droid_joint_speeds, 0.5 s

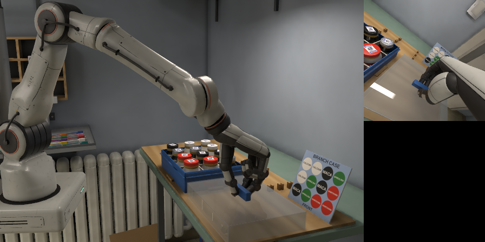R joints 23 21 100 30 42 -79, 676 -146 78, 0 0 -100, 96 29 0, 11, tips 21 50 176, 33 82 178, 9 83 177, -14 57 88, -30 56 79. Torso joints 468. Base. Camera 492 -1003 446, 3 98 -21, 100 -3 -1

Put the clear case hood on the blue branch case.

[-0.02, -0.19, -0.18, -0.36, 0.34, 0.26, 1.00, 0.000, 0.000, 0.000, 0.000, 0.000, 0.000, 0.000, 0.000, 0.000, 0.001, 0.003, -0.011, -0.002, 0.004, -0.009, 0.000, 0.000, 0.000, 0.000]
